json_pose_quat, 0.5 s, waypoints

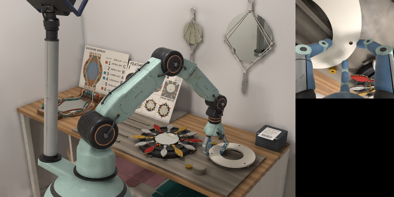R 524 -175 44, -1 0 -100, -34 94 0, 58, tips 0 -38 146, 31 19 146, -31 19 146. Base. Camera -857 -932 950, 71 59 -38, 64 -77 -2
{"arm": {"position": [0.524, -0.175, 0.044], "rotation": [0.003, 0.173, -0.985, 0.001], "gripper": 0.058, "thumb": [0.000, -0.038, 0.146], "index": [0.031, 0.019, 0.146], "middle": [-0.031, 0.019, 0.146]}, "base": [0.000, 0.000, 0.000]}

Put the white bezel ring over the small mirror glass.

{"arm": {"position": [0.520, -0.139, 0.094], "gripper": 0.044, "thumb": [0.000, -0.029, 0.144], "index": [0.023, 0.012, 0.144], "middle": [-0.023, 0.012, 0.144]}}
